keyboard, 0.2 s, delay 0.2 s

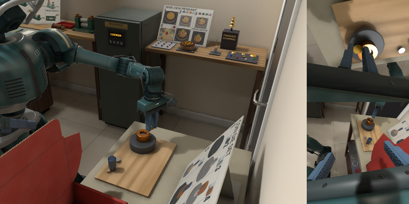R -353 436 602, 58 51 64, 81 -42 -40, 110. L 9 602 857, -1 100 -4, -72 -4 -69, 21. Camera 700, 1 50 87, 100 -3 0

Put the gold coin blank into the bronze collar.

L> a7 f3 s3 x3
